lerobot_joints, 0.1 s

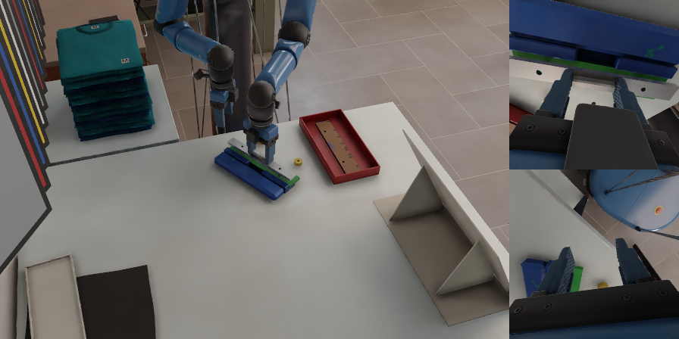R joints -5 -35 138 0 -103 -35, 220 -203 72, 0 1 -100, -64 77 1, 58. L joints -50 29 69 0 -97 -22, 420 -186 61, 0 0 -100, -95 -32 0, 59. Torso joints 677. Camera 1445 -810 1186, -61 36 -70, 51 86 0
{"right_j1.pos": -4.9, "right_j2.pos": -35.0, "right_j3.pos": 137.5, "right_j4.pos": 0.3, "right_j5.pos": -102.7, "right_j6.pos": -34.7, "right_grip.pos": 62, "left_j1.pos": -49.8, "left_j2.pos": 28.7, "left_j3.pos": 68.6, "left_j4.pos": 0.1, "left_j5.pos": -97.4, "left_j6.pos": -21.8, "left_grip.pos": 63, "t1.pos": 677.1}

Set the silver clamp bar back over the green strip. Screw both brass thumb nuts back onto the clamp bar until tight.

{"right_j1.pos": -4.9, "right_j2.pos": -35.0, "right_j3.pos": 137.6, "right_j4.pos": 0.3, "right_j5.pos": -102.6, "right_j6.pos": -34.6, "right_grip.pos": 62, "left_j1.pos": -49.8, "left_j2.pos": 28.7, "left_j3.pos": 67.3, "left_j4.pos": 0.1, "left_j5.pos": -96.1, "left_j6.pos": -22.3, "left_grip.pos": 52, "t1.pos": 677.1}
